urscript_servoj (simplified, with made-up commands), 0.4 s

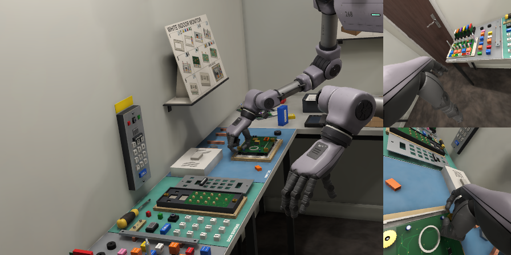R joints -19 21 97 20 -41 -1, 369 -385 30, 0 0 -100, 100 5 0, 10, tips 15 28 109, 22 63 109, 5 44 74, -11 40 66, -27 38 60. L joints 22 23 85 23 -71 -2, 593 425 223, 0 0 -100, -100 0 0, 96, tips 15 12 123, 26 -105 124, 5 -106 125, -16 -106 122, -40 -102 103. Torso joints 674. Base. Camera 1113 1197 706, -31 -90 -30, -93 36 -11
right: servoj([-0.3231, 0.3620, 1.6843, 0.3562, -0.7073, -0.0094])
right: rq_move(228)
right: set_thumb([0.015, 0.028, 0.109])
right: set_index([0.022, 0.063, 0.109])
right: set_middle([0.005, 0.044, 0.074])
right: set_ring([-0.011, 0.040, 0.066])
right: set_little([-0.027, 0.038, 0.060])
left: servoj([0.3857, 0.3954, 1.4887, 0.4046, -1.2350, -0.0333])
left: rq_move(0)
left: set_thumb([0.015, 0.012, 0.123])
left: set_index([0.026, -0.105, 0.124])
left: set_middle([0.005, -0.106, 0.125])
left: set_ring([-0.016, -0.106, 0.122])
left: set_little([-0.040, -0.102, 0.103])
set_torso([0.674])
set_base([0.000, 0.000, 0.0000])

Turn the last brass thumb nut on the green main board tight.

right: servoj([-0.3613, 0.4281, 1.6828, 0.4084, -0.6669, 0.0036])
right: rq_move(235)
right: set_thumb([0.015, 0.030, 0.109])
right: set_index([0.022, 0.063, 0.110])
right: set_middle([0.005, 0.044, 0.073])
left: servoj([0.3823, 0.3932, 1.4924, 0.4035, -1.2356, -0.0311])
set_base([0.000, 0.000, -0.0001])
